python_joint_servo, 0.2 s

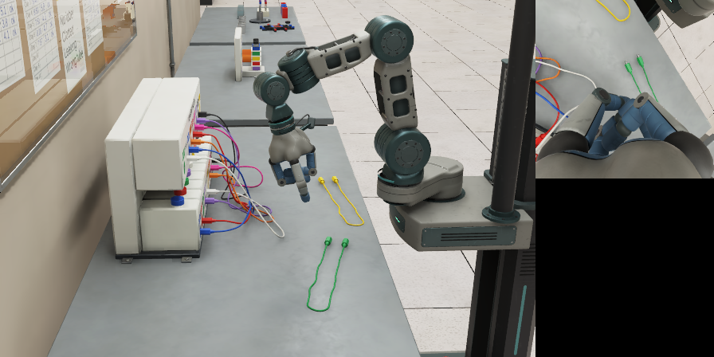R joints -42 37 3 115 -10 79 -77, 423 158 145, -29 1 -96, -4 100 2, 5, tips 0 5 148, -23 0 93, 0 29 157, 16 0 121. Torso joints 575. Base. Camera 565 1698 789, -3 -93 -37, -100 4 -1
arm.servo_j([-0.741, 0.646, 0.052, 2.002, -0.178, 1.374, -1.350])
arm.gripper.move(0.005)
arm.move_thumb(0.000, 0.005, 0.148)
arm.move_index(-0.023, 0.000, 0.093)
arm.move_middle(0.000, 0.029, 0.157)
arm.move_ring(0.016, 0.000, 0.121)
torso.move(0.575)
base.move(0.000, 0.000, 0.000)

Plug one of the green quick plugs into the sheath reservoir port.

arm.servo_j([-0.668, 0.543, 0.089, 2.060, -0.231, 1.344, -1.632])
arm.move_thumb(0.000, 0.005, 0.147)
arm.move_index(-0.024, 0.000, 0.098)
arm.move_ring(0.024, 0.000, 0.106)
